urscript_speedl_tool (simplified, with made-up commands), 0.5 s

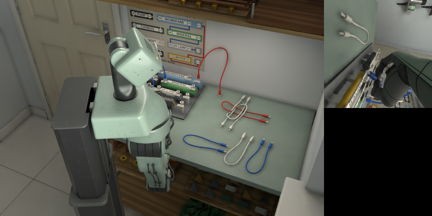R -90 1127 1443, 28 47 84, -94 -4 33, 0, tips 25 45 129, 29 63 131, 8 52 77, -14 50 69. Base. Camera 1249, -3 65 76, 100 4 0

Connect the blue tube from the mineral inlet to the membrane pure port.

speedl(in_tool([-0.031, -0.009, 0.000, 0.00, 0.00, 0.00]), a=5)
rq_move(254)
set_thumb([0.000, 0.000, 0.000])
set_index([0.000, 0.000, 0.000])
set_middle([0.000, 0.002, -0.001])
set_ring([0.000, 0.003, -0.003])
set_base([0.000, 0.000, 0.000])
